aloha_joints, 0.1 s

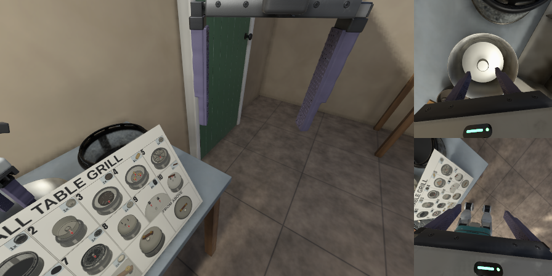R joints 138 16 -100 86 -44 98 -110, 371 -35 418, 0 0 -100, 0 -100 0, 128. L joints 82 95 -85 106 90 -87 12, 341 514 128, 0 -1 -100, 1 -100 1, 72. Torso joints 333. Base. Camera 155 8 553, 77 8 -63, 10 -99 0
[1.436, 1.658, -1.480, 1.846, 1.575, -1.525, 0.201, 0.56, 2.412, 0.276, -1.737, 1.502, -0.772, 1.710, -1.927, 1.00, 0.333, 0.000, 0.000, 0.000]

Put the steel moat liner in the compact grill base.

[1.366, 1.643, -1.538, 1.833, 1.546, -1.402, 0.203, 0.56, 2.412, 0.276, -1.737, 1.502, -0.772, 1.710, -1.928, 1.00, 0.333, 0.000, 0.000, 0.000]
